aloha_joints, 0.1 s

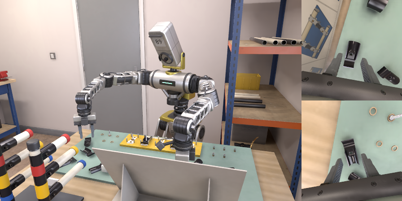R joints 96 22 -107 51 -76 82 -22, 594 -198 63, 0 0 -100, -76 65 0, 48. L joints 93 31 -108 30 106 -84 -65, 601 392 62, 0 0 -100, -89 -46 0, 48. Torso joints 402. Base. Camera 1233 743 582, -75 -59 -29, -61 79 -2
[1.626, 0.542, -1.883, 0.517, 1.842, -1.473, -1.136, 0.44, 1.671, 0.375, -1.872, 0.891, -1.328, 1.429, -0.379, 0.44, 0.402, 0.000, 0.000, 0.000]

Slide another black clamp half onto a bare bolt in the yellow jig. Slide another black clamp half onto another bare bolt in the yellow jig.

[1.625, 0.540, -1.882, 0.512, 1.843, -1.475, -1.138, 0.44, 1.672, 0.376, -1.872, 0.895, -1.328, 1.428, -0.378, 0.44, 0.402, 0.000, 0.000, 0.000]
